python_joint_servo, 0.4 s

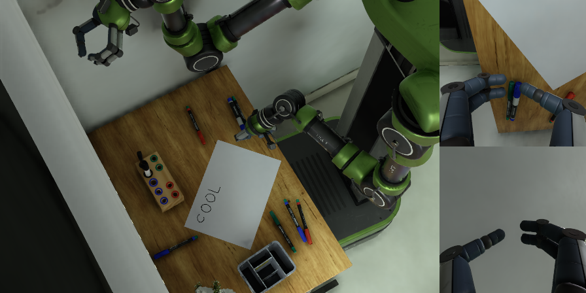R joints 6 49 124 0 -107 -86, 675 -191 669, 78 57 -26, -49 82 31, 22, tips 0 -20 130, 12 19 130, -12 19 130. L joints -68 -10 105 -40 -72 -105, 289 -106 30, 8 -14 -99, 100 -1 8, 19, tips 0 19 129, 12 -18 131, -12 -18 130. Torso joints 637. Base. Camera 680 572 1962, -14 -33 -93, -91 40 -1
right.servo_j([0.100, 0.860, 2.169, 0.002, -1.863, -1.498])
right.gripper.move(0.022)
right.move_thumb(0.000, -0.020, 0.130)
right.move_index(0.012, 0.019, 0.130)
right.move_middle(-0.012, 0.019, 0.130)
left.servo_j([-1.187, -0.169, 1.828, -0.692, -1.265, -1.838])
left.gripper.move(0.019)
left.move_thumb(0.000, 0.019, 0.129)
left.move_index(0.012, -0.018, 0.131)
left.move_middle(-0.012, -0.018, 0.130)
torso.move(0.637)
base.move(0.000, 0.000, 0.000)

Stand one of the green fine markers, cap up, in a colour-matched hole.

right.servo_j([0.101, 0.860, 2.171, 0.003, -1.863, -1.497])
right.gripper.move(0.023)
right.move_index(0.012, 0.019, 0.131)
right.move_middle(-0.012, 0.020, 0.131)
left.servo_j([-1.177, -0.074, 1.685, -0.653, -1.340, -1.923])
left.move_index(0.012, -0.018, 0.130)
